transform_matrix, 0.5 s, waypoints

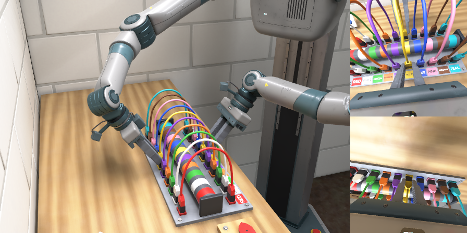R 619 -154 54, -46 32 -83, -57 -82 0, 23. L 482 -60 55, 50 -35 -79, -57 -82 1, 23. Base. Camera 1349 503 710, -69 -55 -46, -62 78 -1
right matrix: 0.684 -0.568 -0.458 0.619 -0.470 -0.823 0.318 -0.154 -0.558 -0.002 -0.830 0.054; gripper: 0.023
left matrix: 0.655 -0.569 0.497 0.482 -0.449 -0.822 -0.349 -0.060 0.607 0.006 -0.794 0.055; gripper: 0.023
base: 0.000 0.000 0.000

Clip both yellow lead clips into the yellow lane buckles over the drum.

right matrix: 0.685 -0.568 -0.456 0.622 -0.472 -0.823 0.315 -0.156 -0.555 -0.001 -0.832 0.057; gripper: 0.038
left matrix: 0.656 -0.569 0.496 0.480 -0.449 -0.822 -0.349 -0.058 0.607 0.006 -0.795 0.057; gripper: 0.038
